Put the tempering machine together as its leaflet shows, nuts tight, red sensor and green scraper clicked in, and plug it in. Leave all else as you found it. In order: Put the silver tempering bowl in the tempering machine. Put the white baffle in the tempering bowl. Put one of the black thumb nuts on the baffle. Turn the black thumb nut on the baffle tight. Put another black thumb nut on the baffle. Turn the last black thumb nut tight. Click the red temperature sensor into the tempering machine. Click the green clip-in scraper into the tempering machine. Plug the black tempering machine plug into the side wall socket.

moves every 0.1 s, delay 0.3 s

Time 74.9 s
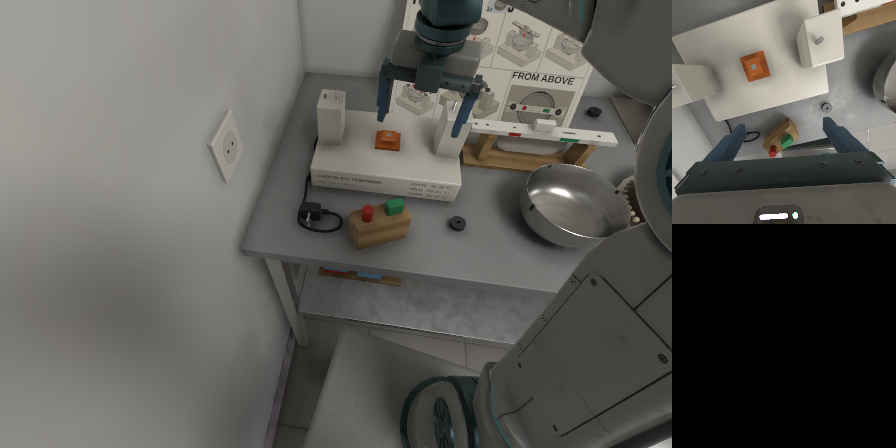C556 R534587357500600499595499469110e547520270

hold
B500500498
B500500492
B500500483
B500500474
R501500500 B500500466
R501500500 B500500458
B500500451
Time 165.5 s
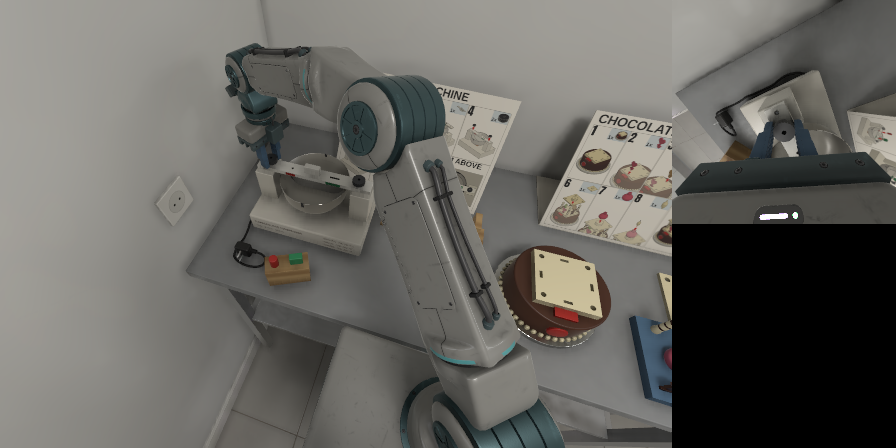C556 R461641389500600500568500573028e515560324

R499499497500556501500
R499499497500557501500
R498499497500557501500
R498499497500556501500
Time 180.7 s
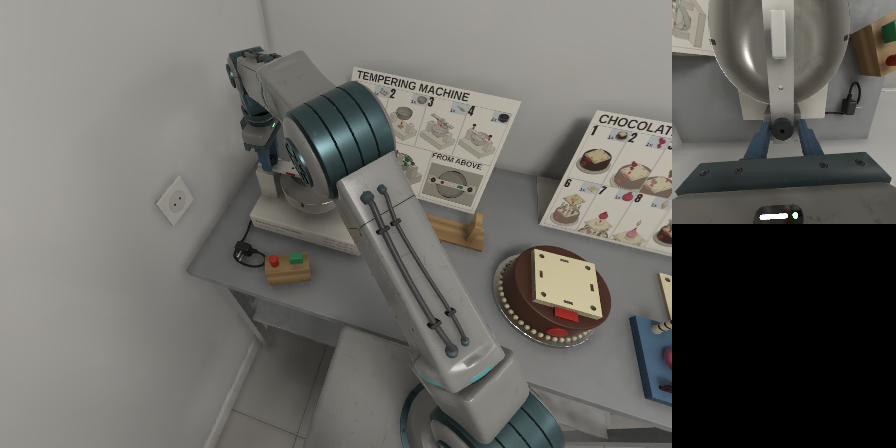C556 R461642389500600500486500401038e502558315

R501500500500448500500
R500500499500448500500
R501499500500447500500
R501499500500447500500
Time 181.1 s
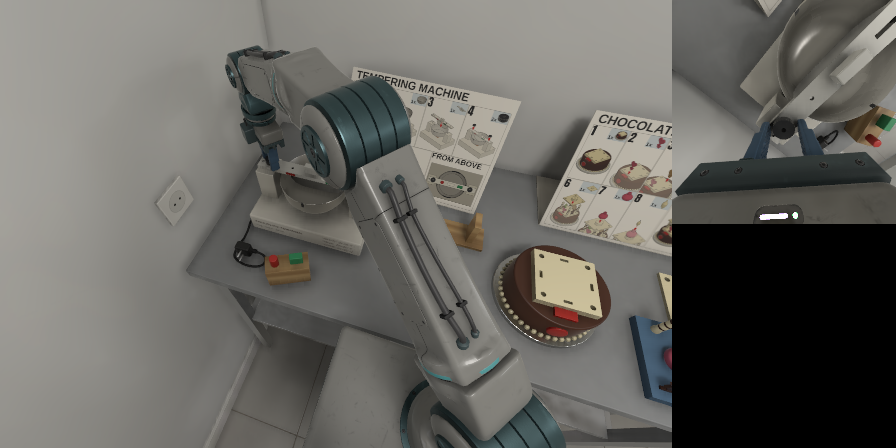C556 R461641389500600500560500420038e506558317

R500500500500447500500
R500501500500447500500
R501500500501447500500
R501500500501447500500e512503508
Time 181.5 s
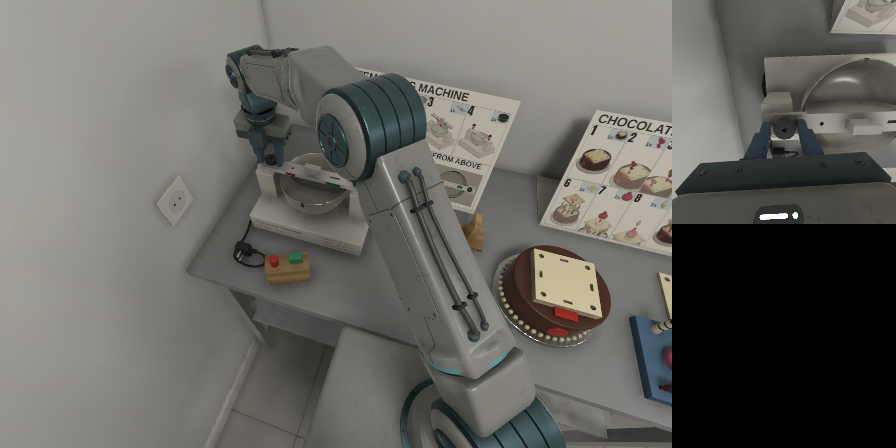C556 R461641389500600500599500486038e510558320

R500500499500448499500
R500500500500448499500
R500500500500447500500
R501500500500451500500
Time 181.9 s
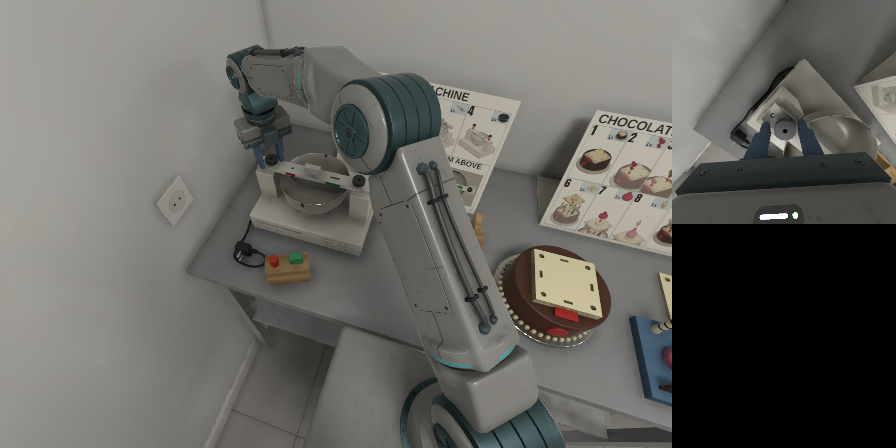C556 R461641389500600500580500560038e515559323

R501500500500469500500
R500500500500488500500
hold
R500500500500501500462
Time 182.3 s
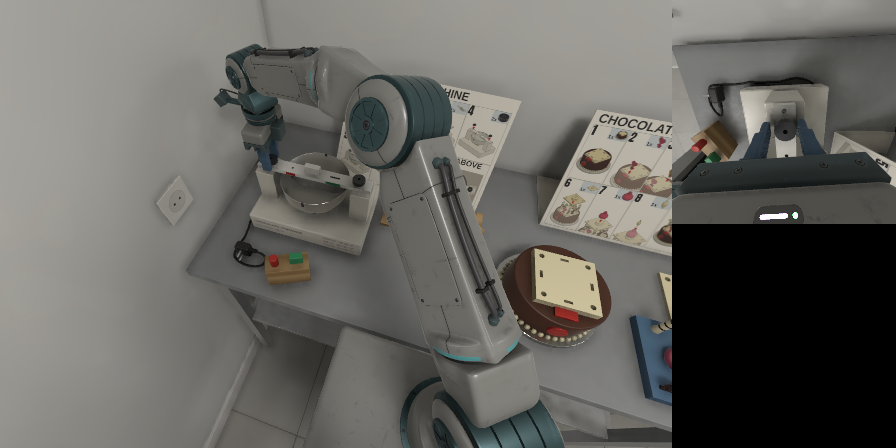C556 R461641389500600500517500599038e518561326

hold
R500500500500500500500
hold
hold
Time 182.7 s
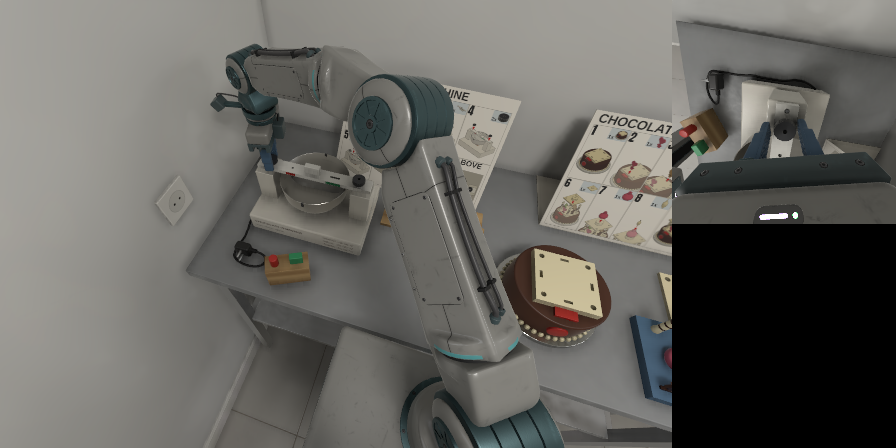C556 R461641389500600500506500600038e519561326

hold
hold
hold
R500500499500504500500
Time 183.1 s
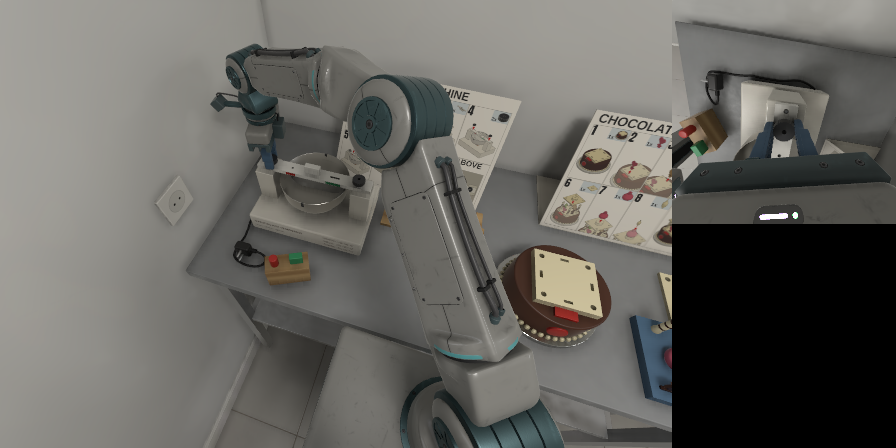C556 R461641389500600500506500600028e519561326

R500500499500522500500
R500500499500541500500
R500500498500551500500
R500500498500553500500
R500499498500553500500
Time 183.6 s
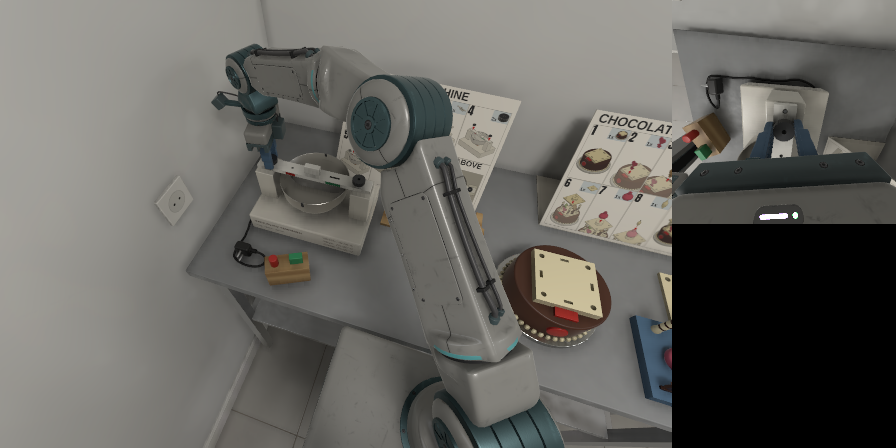C556 R461641389500600500520500598028e518561326

R500499498500553501500
R499499498500553501500
R499499498499554500500
R499499498499554501500
